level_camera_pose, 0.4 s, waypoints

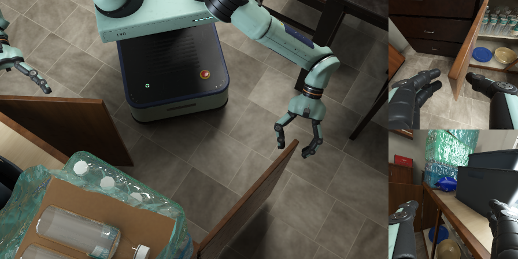R -563 1149 590, 39 7 -92, -91 -14 -40, 152, tips 0 -92 177, 15 90 178, -15 90 178. L 288 1317 485, -23 70 -68, -95 0 31, 55, tips 0 40 176, 15 -38 178, -15 -38 178. Camera 2012, -2 92 38, 100 2 0
R359787397539507408409486460152t500500500i500500500m500500500 L572829371477570432405500531055t500500500i500500500m500500500

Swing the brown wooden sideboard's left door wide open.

L582818386477570432405500531088t500518500i500482500m500481500
